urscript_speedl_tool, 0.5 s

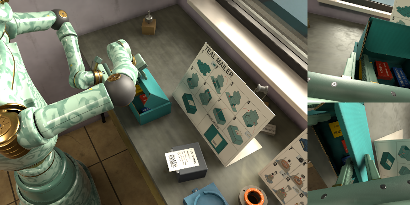R -51 952 844, 35 92 18, 83 -40 40, 27. L -128 1008 930, 86 27 43, 44 2 -90, 14. Base. Camera 1116, 0 80 60, 100 0 0

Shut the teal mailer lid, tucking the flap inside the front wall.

speedl(in_tool([0.000, -0.005, 0.003, -0.05, 0.00, 0.01]), a=5) # right
rq_move(196) # right
speedl(in_tool([-0.001, -0.023, -0.085, 0.00, 0.01, 0.01]), a=5) # left
rq_move(210) # left
set_base([0.000, 0.000, 0.000])
